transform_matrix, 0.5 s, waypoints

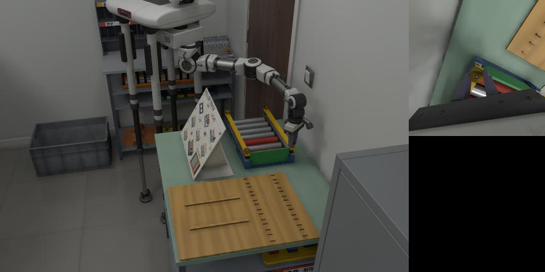R 919 60 111, 0 0 -100, 16 -99 0, 27. Base. Camera 1837 -1281 1169, -64 55 -54, 66 75 -2
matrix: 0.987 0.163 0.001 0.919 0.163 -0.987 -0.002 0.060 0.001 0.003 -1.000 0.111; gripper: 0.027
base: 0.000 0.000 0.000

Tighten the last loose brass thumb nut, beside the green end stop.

matrix: 0.615 -0.788 -0.002 0.919 -0.788 -0.615 -0.001 0.058 0.000 0.002 -1.000 0.111; gripper: 0.017
